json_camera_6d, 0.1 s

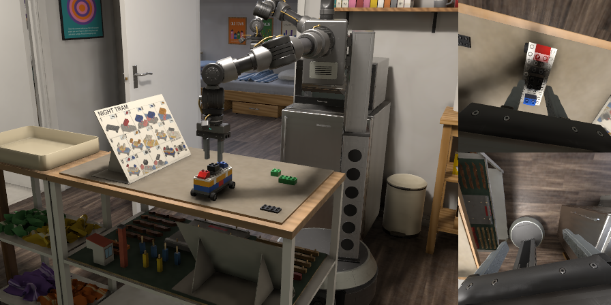R 140 -451 2454, 0 96 29, 23 -28 93, 110. L -54 15 1640, 0 96 29, -87 -15 47, 41. Base. Camera 637, 0 -96 -29
{"right": {"position": [0.140, -0.451, 2.454], "rotation": [-0.974, -0.069, 0.215, 0.226, -0.285, 0.932], "gripper": 0.110}, "left": {"position": [-0.054, 0.015, 1.640], "rotation": [-0.489, 0.252, -0.835, -0.872, -0.145, 0.467], "gripper": 0.041}, "base": [0.000, 0.000, 0.000]}

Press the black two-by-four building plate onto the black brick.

{"right": {"position": [0.141, -0.451, 2.454], "rotation": [-0.974, -0.069, 0.215, 0.226, -0.284, 0.932], "gripper": 0.110}, "left": {"position": [-0.040, -0.002, 1.622], "rotation": [-0.488, 0.253, -0.835, -0.873, -0.145, 0.466], "gripper": 0.079}, "base": [0.000, 0.000, 0.000]}
